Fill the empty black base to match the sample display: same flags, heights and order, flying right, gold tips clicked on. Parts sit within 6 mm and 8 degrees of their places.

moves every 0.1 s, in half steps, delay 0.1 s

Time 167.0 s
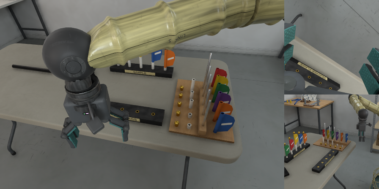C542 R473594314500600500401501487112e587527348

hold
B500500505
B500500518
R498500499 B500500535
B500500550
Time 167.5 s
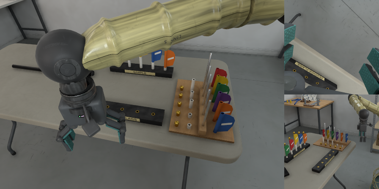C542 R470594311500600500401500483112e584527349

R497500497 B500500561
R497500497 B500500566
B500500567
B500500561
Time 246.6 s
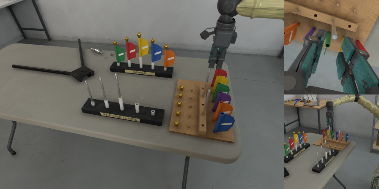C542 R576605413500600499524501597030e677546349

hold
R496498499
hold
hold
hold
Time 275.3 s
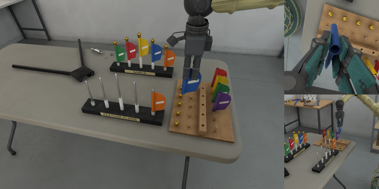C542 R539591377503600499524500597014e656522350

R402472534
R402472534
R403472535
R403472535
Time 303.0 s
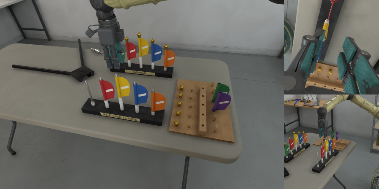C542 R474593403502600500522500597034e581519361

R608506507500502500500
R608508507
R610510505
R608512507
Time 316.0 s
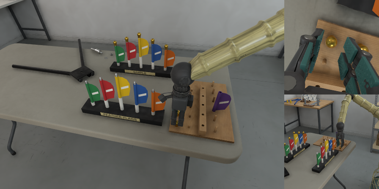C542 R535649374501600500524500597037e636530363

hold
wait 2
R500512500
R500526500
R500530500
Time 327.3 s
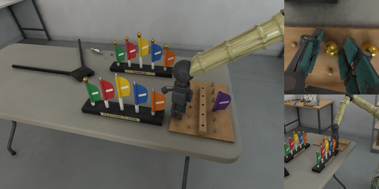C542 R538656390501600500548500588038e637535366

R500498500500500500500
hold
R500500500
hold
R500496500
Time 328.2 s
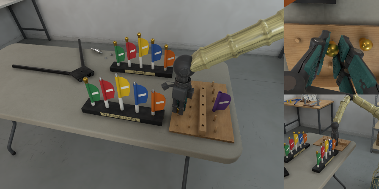C542 R538649390500600500548500588017e639533364

R486390501500492500500
R477390502498492499500
R465396504498494499500
R449402506498494499500
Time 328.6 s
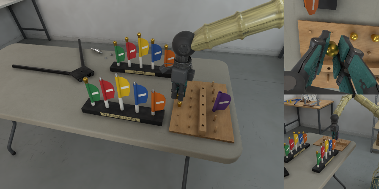C542 R535626390500600500543500590017e642525358

R431416509500492500500
R416432511501492498500
R404448512501492498500
R399454513500492500500
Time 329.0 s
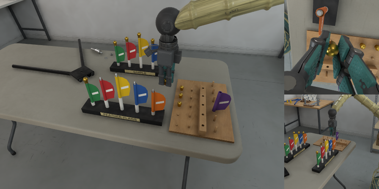C542 R520609392501600500538500592017e631518357

R399458513499494502500
R399456513502494501500
R397458511502492501500
R397460511502492501500
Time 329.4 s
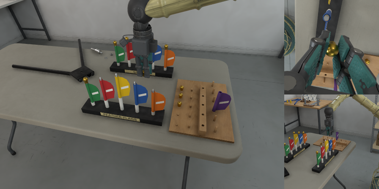C542 R498599395501600499533500594017e611515359

R399466513502492501500
R395468514502492501500
R393478513502494501500
R393490513502494501500
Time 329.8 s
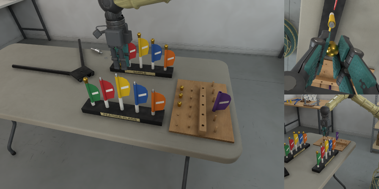C542 R476592398501600499528500596017e589516360

R396512513502494501500
R406534513502496501500
R440544508
R475542505502498501500
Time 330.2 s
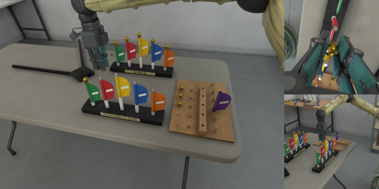C542 R455596401501600499524500597017e567522360

R499524502
hold
hold
hold
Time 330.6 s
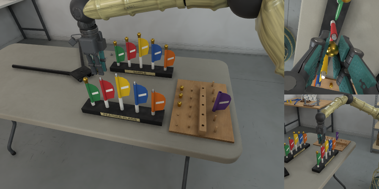C542 R453600402501600500524500597017e564525360

R496512505
R492524509501500498500
R492534506
R496534502
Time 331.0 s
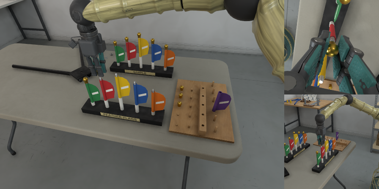C542 R452604403501600500524499597017e563527361

R500524500
R500514500
R498508499
R498508499
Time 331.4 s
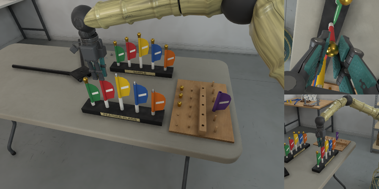C542 R452608403501600500524499597017e562529362

hold
hold
R500516500
R500524500
hold
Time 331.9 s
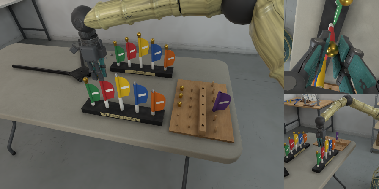C542 R452609403501600501524499597017e562529362

hold
R502512501e498496496
R503502500500500500521e501492496
R501500498
hold
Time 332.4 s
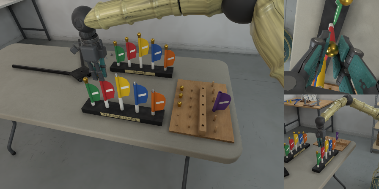C542 R452609403501600501524499597018e562529361

hold
R498494499
R500476500
R503452500
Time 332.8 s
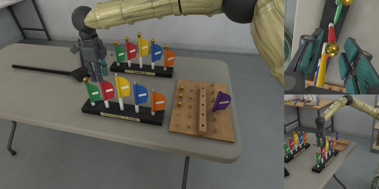C542 R452608403501600501524499597038e562528361

R514426499
R531416501
R561432503
R587460504
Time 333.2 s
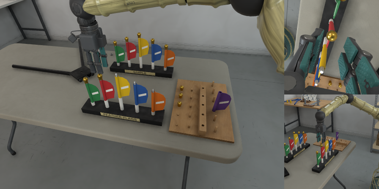C542 R455595403501600501524499597038e566523359

R600492505
R601516503
R599530502
R598536503e593498506
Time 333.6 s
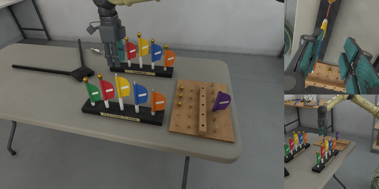C542 R475592403500600501524499597038e586518361

R598538503e587502504
R597542502e587508504
R594544502e585512503
R594546502
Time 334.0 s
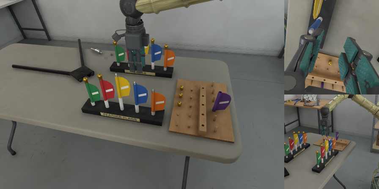C542 R496600404500600501524499597038e606518362

R594546502
R592546504
R592548504498500499500
R592550504
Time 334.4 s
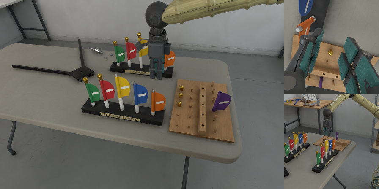C542 R516610404500600501524499597038e624522362

R585556503
R575568502
R561582500
R544590501
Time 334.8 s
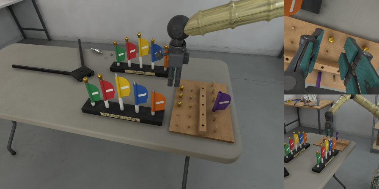C542 R535623405500600500524500597038e640529361

R528596501
R517594499500502500500
R508574499
R504550498500500500500
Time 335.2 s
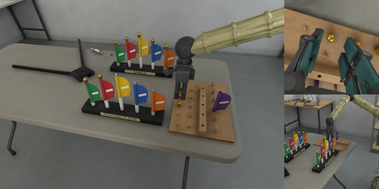C542 R542643405501600500524500597038e643537364

R498522499
hold
R500498500
hold
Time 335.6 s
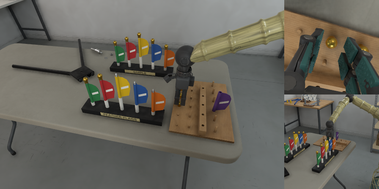C542 R542649405501600500524500597038e642539366

R500502500
R498512499
R498524499
R498528499
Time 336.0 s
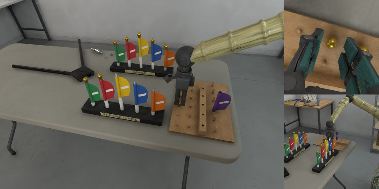C542 R542650405500600500524500597038e642540366

R500526500
R501518498
R500510497
R498502499
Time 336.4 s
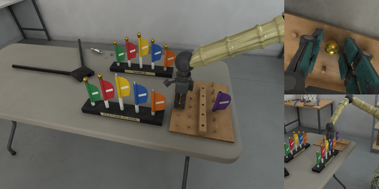C542 R542656405501600500524500597038e641542367

hold
R500498500500500500462
hold
hold
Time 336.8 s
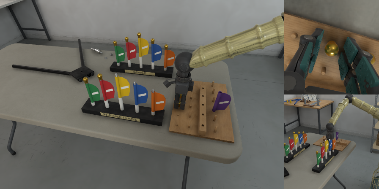C542 R542656405501600500524500597037e641542367

hold
R500496500
R498474499
R496448499
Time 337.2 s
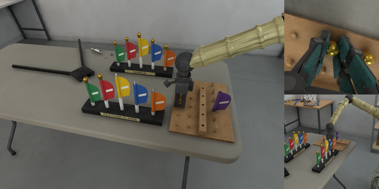C542 R542656405500600500524500597018e641542367

R487422497
R473406495
R454402495
R443408493
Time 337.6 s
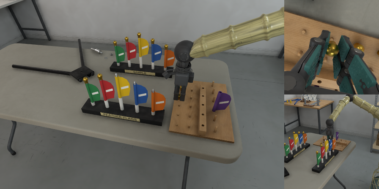C542 R540641405500600500524500597018e642536364

R431416490
R424424490
R419430490
R414436489
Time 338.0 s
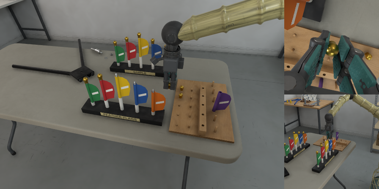C542 R526623403501600500524500597018e632527363

R413440487
R410442488
R407444488
R406446487
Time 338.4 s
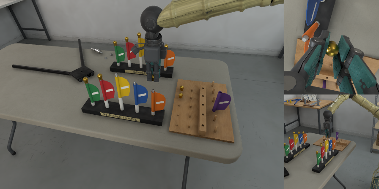C542 R507610401501600500524500597018e616521363

R407448488
R407448488
R407450488
R413456487
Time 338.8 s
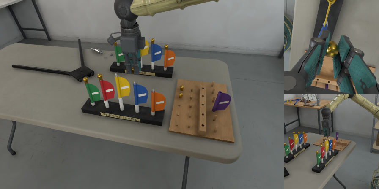C542 R487598399501600500524500597018e598517361

R434476490
R460496494
R483504498
hold
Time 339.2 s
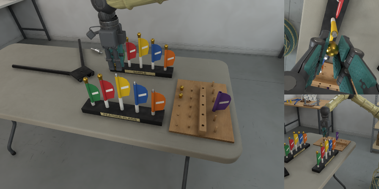C542 R473593397501600500524500597018e585517360

hold
hold
R496512505500500497500
R492524509501500496500
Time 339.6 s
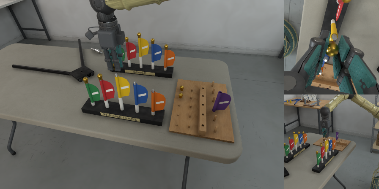C542 R472593397501600500524500597018e584517360

R492532506
R496532502
R500526500500500500500
R500516500
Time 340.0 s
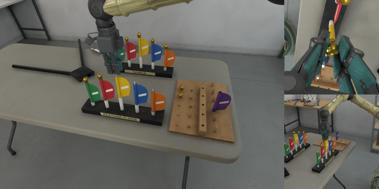C542 R471599398503600500524499597018e581519361

R498510499
R498506499
hold
hold
